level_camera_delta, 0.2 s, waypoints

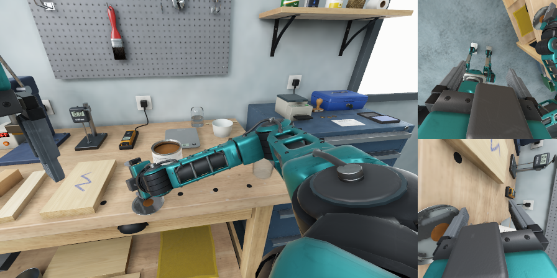R -240 399 491, -58 49 65, -33 -87 36, 93. L -209 129 134, 0 100 0, 58 0 81, 94. Camera 1335, 0 46 89, 100 0 0

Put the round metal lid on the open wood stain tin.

R502504499499500499501 L500500500
